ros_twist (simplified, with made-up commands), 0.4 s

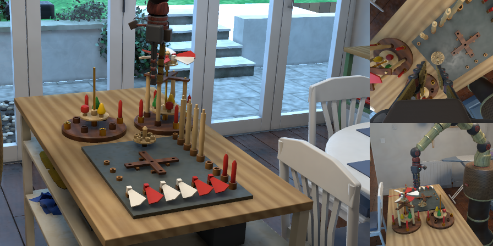R 737 27 1044, 0 1 -100, -74 -67 0, 27. Base. Camera -308 -1543 1561, 56 75 -33, 81 -58 5

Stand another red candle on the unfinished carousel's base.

twist: {linear: {x: 0.019, y: -0.278, z: -0.002}, angular: {x: 0.00, y: 0.00, z: -0.32}}
gripper: {position: 0.027}
cmd_vel: {linear: {x: 0.000, y: 0.000}, angular: {z: 0.000}}
